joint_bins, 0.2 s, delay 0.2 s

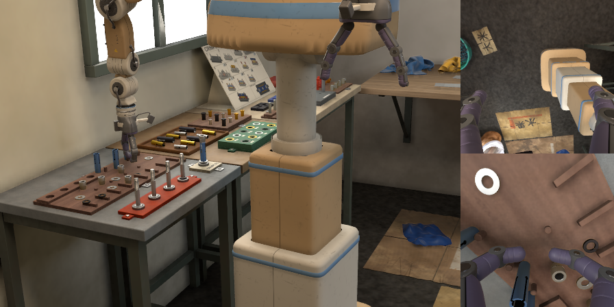R joints 3 71 -112 67 18 3 41, -38 -598 22, 0 0 -100, 54 84 0, 26, tips 0 -22 130, 0 21 131. L joints 117 48 -102 133 -84 19 -96, 294 284 415, 0 0 -100, 0 -100 0, 126, tips 0 75 146, 0 -74 147. Torso joints 732. Base. Camera 1383 713 641, -79 -53 -30, -54 84 -3

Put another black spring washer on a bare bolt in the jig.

132 135 125 139 127 125 114 52 128 128 128 128 128 128 128 128 128 128 128 128 128 255 128 128 128 128 128 128 128 128 128 128
